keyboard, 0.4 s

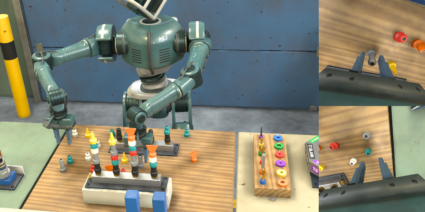R -452 1073 1565, -1 100 1, -99 -1 16, 36. L -140 1139 1505, 0 100 0, -99 0 16, 36. Base. Camera 1179, -3 51 86, 100 6 0

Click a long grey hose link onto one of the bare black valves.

L> d1 f9 x21
